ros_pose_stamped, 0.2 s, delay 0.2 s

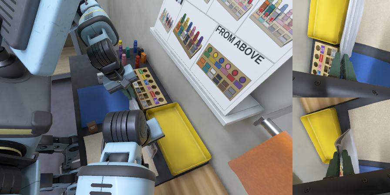R 469 -236 981, 41 14 -90, -91 0 -42, 8. L 467 -35 979, 39 -14 -91, -92 0 -40, 7. Base. Camera 348 -407 1440, 29 58 -77, 93 -35 9
right_pose: {position: {x: 0.4689, y: -0.2355, z: 0.9809}, orientation: {x: -0.701, y: 0.678, z: -0.102, w: 0.199}}
right_gripper: {position: 0.0080}
left_pose: {position: {x: 0.4666, y: -0.0346, z: 0.9786}, orientation: {x: -0.681, y: 0.701, z: -0.193, w: 0.094}}
left_gripper: {position: 0.0066}
base: {forward: 0.0000, left: 0.0000, turn_left: 0.000}

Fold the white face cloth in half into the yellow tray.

right_pose: {position: {x: 0.5101, y: -0.2658, z: 0.9763}, orientation: {x: -0.690, y: 0.663, z: -0.152, w: 0.248}}
right_gripper: {position: 0.0079}
left_pose: {position: {x: 0.5083, y: -0.0632, z: 0.9727}, orientation: {x: -0.663, y: 0.692, z: -0.244, w: 0.148}}
left_gripper: {position: 0.0041}
base: {forward: 0.0000, left: 0.0002, turn_left: 0.000}
